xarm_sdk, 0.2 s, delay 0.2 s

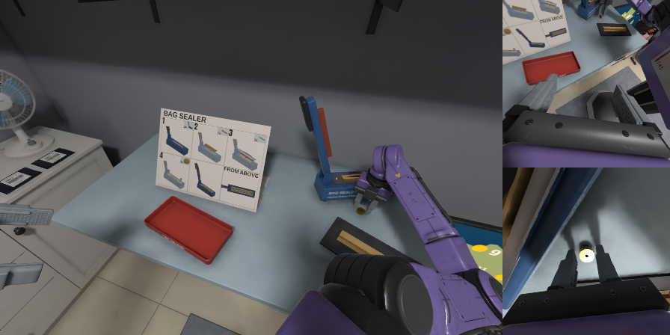R 171 -666 872, 0 -1 -100, -99 -13 0, 33. L 449 47 1167, -22 -75 -62, -97 26 3, 94. Base. Camera 110 -60 1452, 54 -53 -65, -71 -71 0
right.set_servo_cartesian([171.2, -665.7, 871.5, -179.8, -0.5, -82.5])
right.set_gripper_position(301)
left.set_servo_cartesian([448.9, 46.7, 1167.1, 177.0, -51.8, -102.6])
left.set_gripper_position(850)
base.move(0.0, 0.0, 0.0)

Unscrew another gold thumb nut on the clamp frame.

right.set_servo_cartesian([151.1, -704.4, 934.4, -180.2, -0.2, -101.2])
left.set_servo_cartesian([448.9, 47.0, 1167.1, 177.0, -51.8, -102.6])
